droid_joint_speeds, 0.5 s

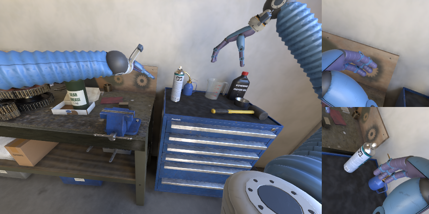R joints 83 110 -29 106 108 -95 6, 347 -718 302, 0 0 -100, 100 0 0, 116, tips 15 -27 139, 23 111 142, 6 111 142, -11 111 137. L joints 112 3 -87 94 -140 42 -48, 654 -457 204, -2 -88 -47, -98 11 -18, 116, tips 15 27 139, 23 -111 142, 6 -110 142, -10 -111 137. Torso joints 243. Camera 125 -70 350, 62 -62 -49, -67 -74 9

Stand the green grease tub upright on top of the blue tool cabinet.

[0.00, 0.00, 0.01, -0.01, 0.00, -0.01, 0.00, 0.00, 0.000, 0.000, 0.000, 0.000, 0.000, 0.000, 0.000, 0.000, 0.000, 0.000, 0.000, 0.000, 0.02, 0.31, -0.01, 0.33, -0.15, 0.49, 0.28, 0.00, 0.000, 0.000, 0.000, 0.000, 0.000, 0.000, 0.000, 0.000, 0.000, 0.000, 0.000, 0.000, -0.003]
